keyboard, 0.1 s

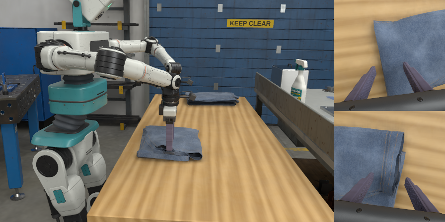R 19 446 1186, 1 99 13, -8 13 -99, 85. L 34 446 1501, -1 99 -13, -8 -13 -99, 74. Base. Camera 517, 0 26 97, 100 -1 0

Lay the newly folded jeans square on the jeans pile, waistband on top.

R> a1 f8 x5 L> f7
